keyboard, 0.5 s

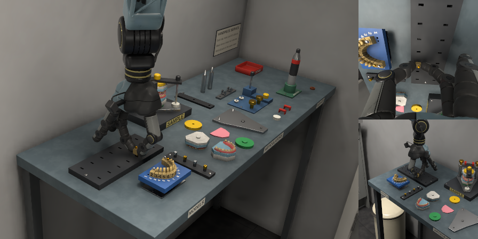R -55 546 918, 3 100 -2, -81 3 59, 9, tips 0 -17 175, 30 106 172, 0 15 177, -30 111 168. Camera 589, 4 45 89, 100 -9 0

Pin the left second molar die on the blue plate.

> d2 r52 s7 i1 e23 j1 x9 index 0 -1 0 ring 0 -2 0
